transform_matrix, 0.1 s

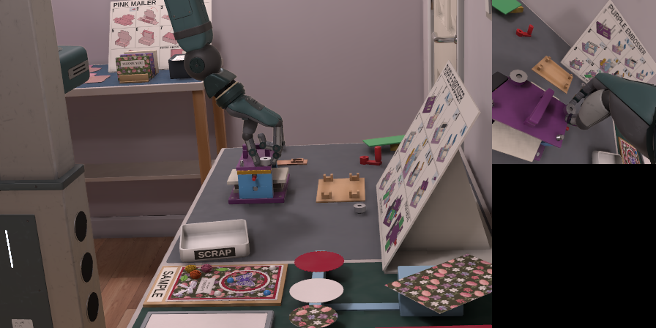R 34 -500 95, 0 0 -100, -8 -100 0, 7, tips 9 30 124, 16 62 125, 6 44 69. Base. Camera -1553 -801 591, 93 20 -30, 19 -98 -8
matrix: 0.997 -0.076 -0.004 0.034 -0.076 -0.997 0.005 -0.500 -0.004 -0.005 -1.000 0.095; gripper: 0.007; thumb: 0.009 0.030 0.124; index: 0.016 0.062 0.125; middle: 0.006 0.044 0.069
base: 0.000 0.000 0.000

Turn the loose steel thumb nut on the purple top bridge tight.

matrix: 0.966 -0.236 0.105 0.032 -0.235 -0.972 -0.023 -0.499 0.107 -0.002 -0.994 0.094; gripper: 0.000; thumb: 0.020 0.058 0.113; index: 0.021 0.035 0.113; middle: 0.006 0.044 0.066
